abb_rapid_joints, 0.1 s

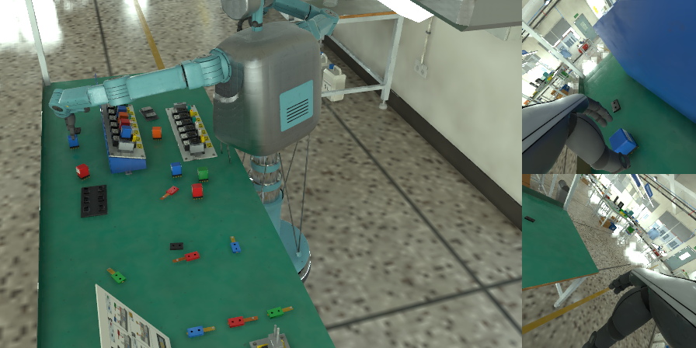R joints 62 74 -36 131 67 -87 49, 441 -320 1076, 0 0 -100, 100 0 0, 96, tips 15 -11 123, 21 104 124, 4 105 125. L joints 80 61 -97 44 135 -46 -61, 555 543 865, -1 -1 -100, -92 40 0, 63, tips 15 -7 125, 21 -84 125, 4 -85 126. Torso joints 311. Base. Camera -1226 1308 1993, 56 -58 -59, -71 -71 3
T_ROB_R: MoveAbsJ [61.6,74.0,-36.3,130.6,66.7,-86.8,48.6], vmax, fine, tool0;
T_ROB_R: g_MoveTo 96.0;
T_ROB_R: Set_thumb [15.3,-10.9,123.4];
T_ROB_R: Set_index [21.3,104.2,124.3];
T_ROB_R: Set_middle [4.0,105.2,125.2];
T_ROB_L: MoveAbsJ [79.8,61.0,-96.6,44.1,134.6,-45.5,-61.2], vmax, fine, tool0;
T_ROB_L: g_MoveTo 62.7;
T_ROB_L: Set_thumb [14.8,-7.1,124.8];
T_ROB_L: Set_index [21.2,-84.4,125.3];
T_ROB_L: Set_middle [4.3,-85.2,125.6];
Set_torso [310.6];
Set_base [0.0,0.0,0.0];

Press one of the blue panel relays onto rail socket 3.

T_ROB_R: Set_thumb [14.7,-11.6,123.2];
T_ROB_R: Set_middle [4.1,105.8,125.1];
T_ROB_L: MoveAbsJ [75.6,58.1,-94.1,39.2,137.0,-45.3,-65.2], vmax, fine, tool0;
T_ROB_L: g_MoveTo 52.4;
T_ROB_L: Set_thumb [14.7,-13.2,124.8];
T_ROB_L: Set_index [21.2,-80.4,125.3];
T_ROB_L: Set_middle [4.3,-80.3,125.5];
Set_base [-0.1,-0.1,0.0];
